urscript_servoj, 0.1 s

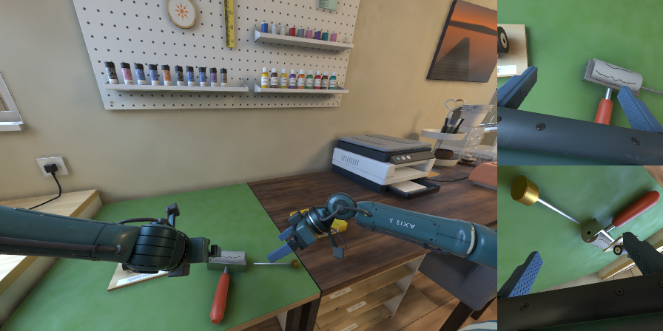R joints 58 76 -64 117 -75 51 -10, 438 -220 843, 29 63 -72, -70 65 29, 110. L joints 115 20 -121 118 59 -53 -82, 471 6 854, 57 -23 -79, -29 -95 7, 110. Torso joints 268. Base. Camera 118 -28 1235, 89 -28 -36, -30 -95 0
servoj([1.0193, 1.3268, -1.1177, 2.0385, -1.3138, 0.8855, -0.1808]) # right
rq_move(0) # right
servoj([2.0090, 0.3478, -2.1065, 2.0523, 1.0238, -0.9214, -1.4384]) # left
rq_move(0) # left
set_torso([0.268])
set_base([0.000, 0.000, 0.0000])

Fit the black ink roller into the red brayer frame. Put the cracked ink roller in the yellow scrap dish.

servoj([1.1726, 1.1402, -1.1429, 2.0078, -1.4856, 1.1408, 0.3315]) # right
servoj([2.0543, 0.4299, -2.1252, 1.8957, 1.4480, -0.8903, -1.8067]) # left
set_base([0.000, 0.000, 0.0001])
